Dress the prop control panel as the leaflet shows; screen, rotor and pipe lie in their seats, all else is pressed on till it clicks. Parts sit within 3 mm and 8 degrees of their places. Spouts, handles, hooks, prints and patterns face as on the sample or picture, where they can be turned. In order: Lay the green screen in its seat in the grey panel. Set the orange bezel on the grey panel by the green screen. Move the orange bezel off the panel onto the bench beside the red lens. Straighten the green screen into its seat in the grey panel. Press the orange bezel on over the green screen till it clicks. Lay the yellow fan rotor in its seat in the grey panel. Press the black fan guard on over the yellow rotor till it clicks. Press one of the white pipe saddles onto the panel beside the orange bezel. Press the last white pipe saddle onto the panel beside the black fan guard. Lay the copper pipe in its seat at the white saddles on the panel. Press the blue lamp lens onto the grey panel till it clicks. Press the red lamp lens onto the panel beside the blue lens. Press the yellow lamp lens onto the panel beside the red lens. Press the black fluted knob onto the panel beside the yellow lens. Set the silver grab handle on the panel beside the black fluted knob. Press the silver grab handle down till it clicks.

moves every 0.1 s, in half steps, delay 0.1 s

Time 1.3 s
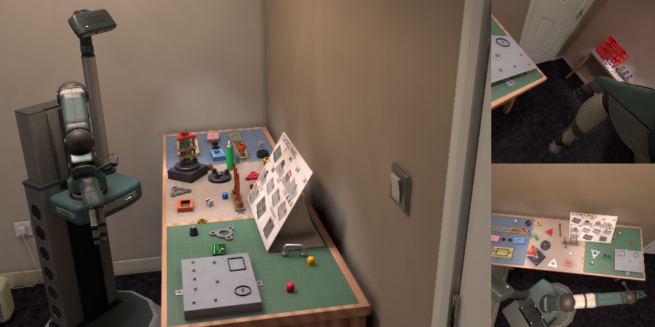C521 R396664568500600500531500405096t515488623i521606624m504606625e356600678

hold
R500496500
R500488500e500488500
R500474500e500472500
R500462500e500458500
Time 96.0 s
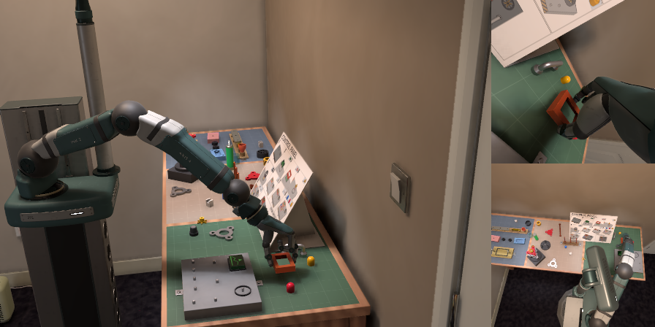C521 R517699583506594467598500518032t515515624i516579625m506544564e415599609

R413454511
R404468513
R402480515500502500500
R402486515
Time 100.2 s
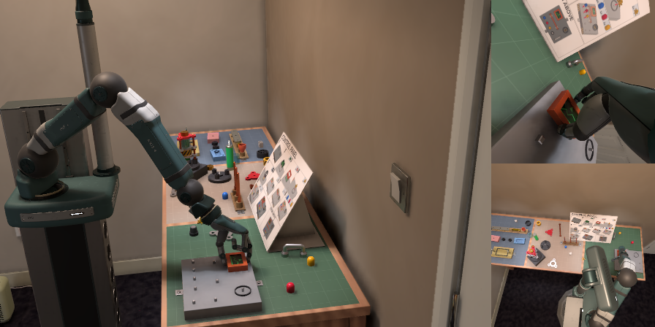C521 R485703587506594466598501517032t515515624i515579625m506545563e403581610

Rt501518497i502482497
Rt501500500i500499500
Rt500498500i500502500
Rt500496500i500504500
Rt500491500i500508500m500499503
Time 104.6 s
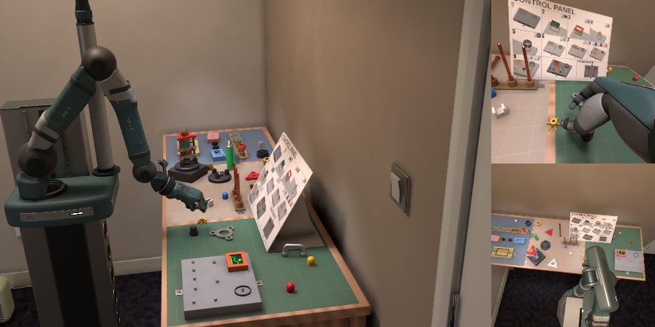C521 R451697660518587546593500464013t515527624i515567626m506543574e392568639

R513546538493486502500
R511546532493488502500
R503542519496492501500
R500534508
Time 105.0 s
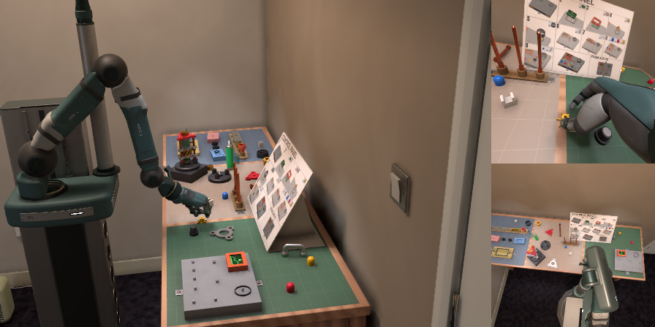C521 R454706667512589544596500473013t515527624i515567626m506543574e398574643

R500520502
hold
R500500500
hold
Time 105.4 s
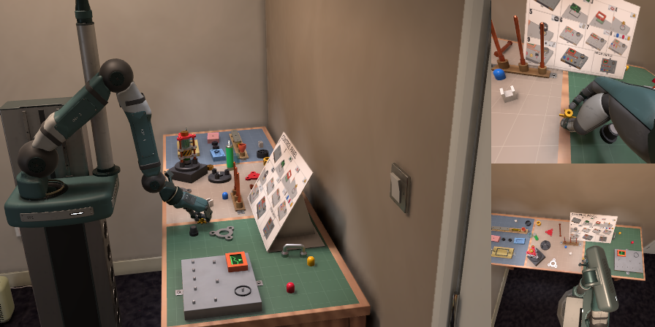C521 R453710668512589544596500473013t515527624i515567626m506543574e401578645

hold
Rt500506500i500494500
hold
Ri501493500
Rt500505500i501493500
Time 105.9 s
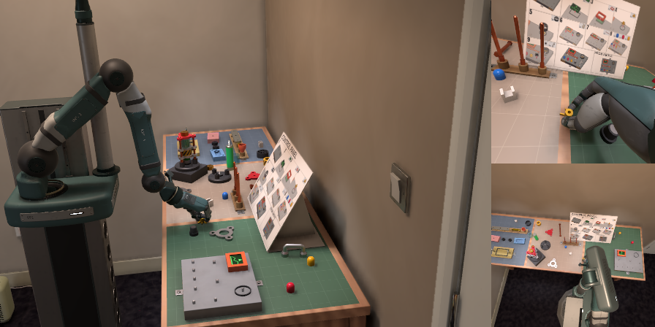C521 R454710668512589544596500473006t515532624i515562626m506543574e401578645

Rt500504500i501494500
Rt500503499i500496498
Rt501508497i501492496m500500497
Rt501514495i502488495
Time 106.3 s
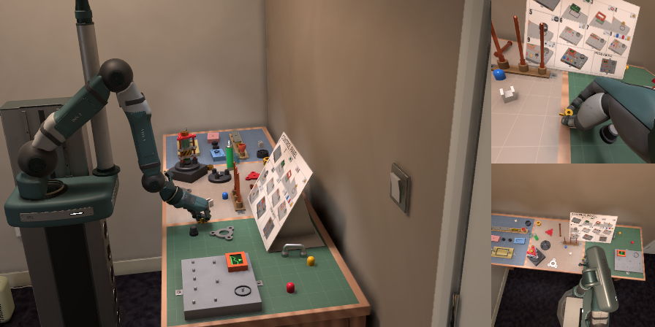C521 R454710668512589544596500473004t515532625i516559626m506543574e401578645

Rm500500497
Ri502488496m500500497
Rm500500497
Rm500500497
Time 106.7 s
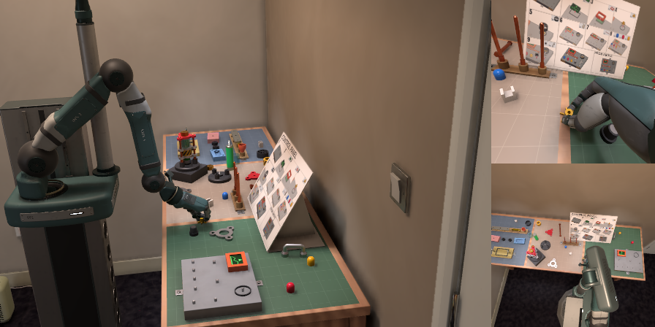C521 R454710668512589544596500473002t515533624i516558625m506544570e401578645

hold
R500496500t501514495i502487495m500500497
R500474500t501515495i502486495m500500497
R500448498m500500497
R511422488500504500500m500500497
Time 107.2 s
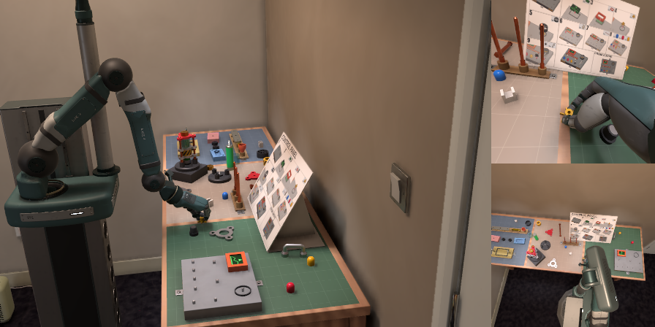C521 R454708668512589544596500473002t515534624i516558625m507544567e400577644

R526414471500508500500
R544434445500516500500
R560464424500520500500t502515495m500501498
R565484411500524500500
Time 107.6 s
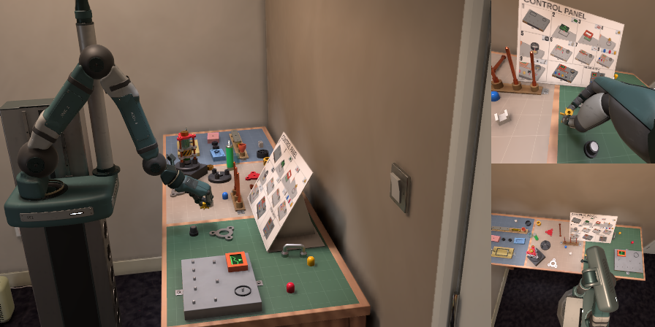C521 R459693662515589543595500468002t515534624i516558625m507544564e390566638

R565492405500524498500
R558492399500524498500
R555492394500524498500
R549494393500524500500
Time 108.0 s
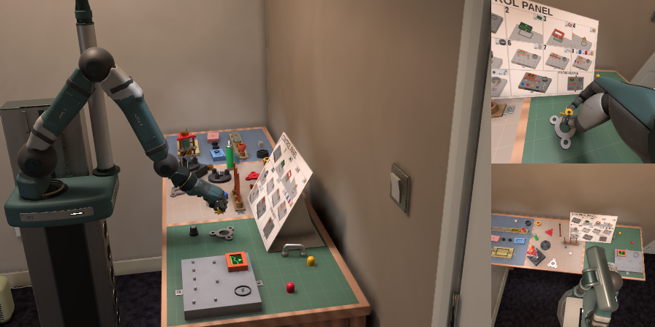C521 R472690644522589541588500453003t515534624i516558625m507545562e392567631

R543494391500522500500
R538492388500522498500
R535492385500522498500
R531492384500522498500
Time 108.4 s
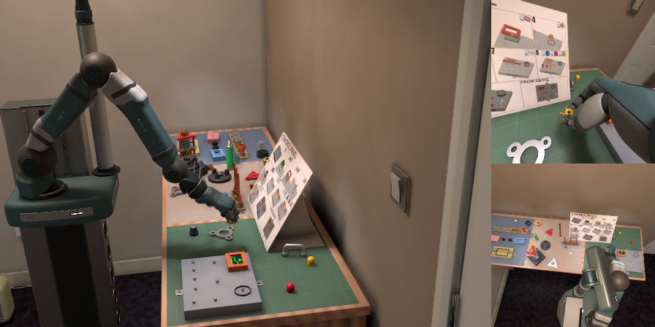C521 R482689623528588538579500439003t515534624i516558625m507545562e395570622

R524494384500522498500
R519494383500522500500
R515492382500520500500
R510492383499520498500
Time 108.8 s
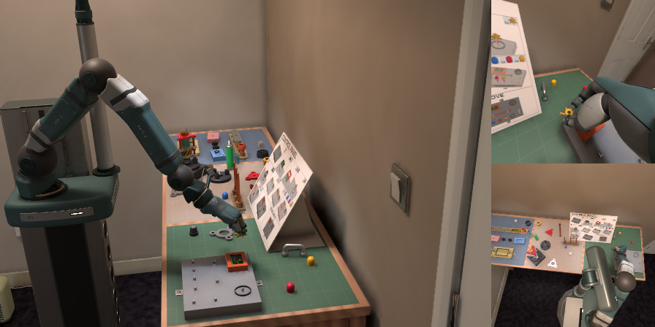C521 R488687600534588533569500428003t515534624i516558625m507545562e396572613

R505494382499520498500
R501494381500520498500
R496494382500520500500
R492496383500520500500
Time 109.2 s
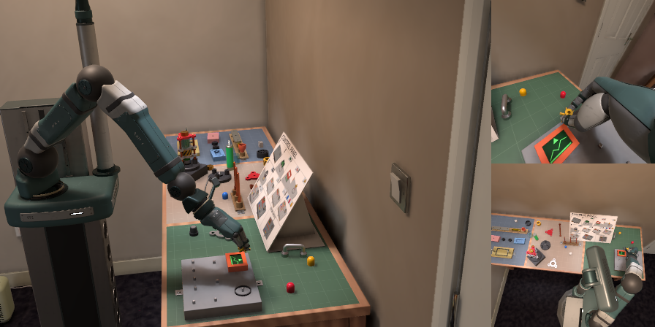C521 R490686576539588528558500419003t515534624i516558625m507545562e397575605

R488502390500518498500
R489522421500514498500
R492536457
R496530483498502500500
